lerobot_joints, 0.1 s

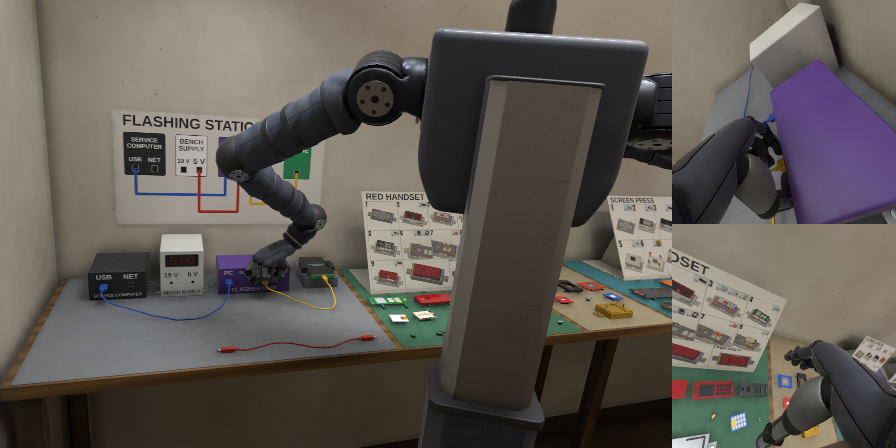R joints 71 44 -77 125 -137 89 -104, 492 -129 1115, 0 0 -100, 100 0 0, 96, tips 15 -12 123, 21 106 124, 4 106 125, -13 107 122, -28 104 102. L joints 21 61 -59 90 -142 94 -21, 337 500 832, 3 7 -100, 55 -83 -4, 13, tips 17 -27 106, 17 -67 108, 7 -43 74, -10 -40 66, -21 -40 59. Torso joints 852. Base. Camera -783 142 1341, 95 15 -27, 18 -98 8
{"right_j1.pos": 70.7, "right_j2.pos": 44.4, "right_j3.pos": -76.6, "right_j4.pos": 125.2, "right_j5.pos": -137.4, "right_j6.pos": 89.2, "right_j7.pos": -103.6, "right_grip.pos": 100, "right_thumb_x.pos": 14.9, "right_thumb_y.pos": -12.0, "right_thumb_z.pos": 123.1, "right_index_x.pos": 21.1, "right_index_y.pos": 105.6, "right_index_z.pos": 124.2, "right_middle_x.pos": 4.0, "right_middle_y.pos": 106.3, "right_middle_z.pos": 125.3, "right_ring_x.pos": -12.5, "right_ring_y.pos": 106.7, "right_ring_z.pos": 121.6, "right_little_x.pos": -28.2, "right_little_y.pos": 104.4, "right_little_z.pos": 102.2, "left_j1.pos": 20.8, "left_j2.pos": 60.7, "left_j3.pos": -59.2, "left_j4.pos": 90.1, "left_j5.pos": -141.9, "left_j6.pos": 93.8, "left_j7.pos": -21.2, "left_grip.pos": 14, "left_thumb_x.pos": 17.4, "left_thumb_y.pos": -26.7, "left_thumb_z.pos": 106.2, "left_index_x.pos": 17.2, "left_index_y.pos": -66.8, "left_index_z.pos": 108.0, "left_middle_x.pos": 6.5, "left_middle_y.pos": -43.4, "left_middle_z.pos": 73.8, "left_ring_x.pos": -9.6, "left_ring_y.pos": -39.9, "left_ring_z.pos": 65.8, "left_little_x.pos": -21.2, "left_little_y.pos": -39.6, "left_little_z.pos": 59.4, "t1.pos": 851.8, "forward.pos": 0.0, "left.pos": 0.0, "turn_left.pos": 0.0}

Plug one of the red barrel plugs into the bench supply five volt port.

{"right_j1.pos": 70.7, "right_j2.pos": 44.4, "right_j3.pos": -76.6, "right_j4.pos": 125.2, "right_j5.pos": -137.4, "right_j6.pos": 89.2, "right_j7.pos": -103.6, "right_grip.pos": 100, "right_thumb_x.pos": 14.9, "right_thumb_y.pos": -12.0, "right_thumb_z.pos": 123.1, "right_index_x.pos": 21.1, "right_index_y.pos": 105.6, "right_index_z.pos": 124.2, "right_middle_x.pos": 3.9, "right_middle_y.pos": 106.3, "right_middle_z.pos": 125.3, "right_ring_x.pos": -12.6, "right_ring_y.pos": 106.7, "right_ring_z.pos": 121.6, "right_little_x.pos": -28.2, "right_little_y.pos": 104.3, "right_little_z.pos": 102.2, "left_j1.pos": 20.4, "left_j2.pos": 62.3, "left_j3.pos": -58.6, "left_j4.pos": 92.4, "left_j5.pos": -140.6, "left_j6.pos": 94.4, "left_j7.pos": -20.5, "left_grip.pos": 14, "left_thumb_x.pos": 17.3, "left_thumb_y.pos": -26.7, "left_thumb_z.pos": 106.2, "left_index_x.pos": 17.8, "left_index_y.pos": -66.8, "left_index_z.pos": 107.8, "left_middle_x.pos": 6.5, "left_middle_y.pos": -43.4, "left_middle_z.pos": 73.7, "left_ring_x.pos": -9.6, "left_ring_y.pos": -39.9, "left_ring_z.pos": 65.4, "left_little_x.pos": -20.9, "left_little_y.pos": -39.5, "left_little_z.pos": 59.7, "t1.pos": 851.8, "forward.pos": -0.1, "left.pos": 0.0, "turn_left.pos": 0.0}
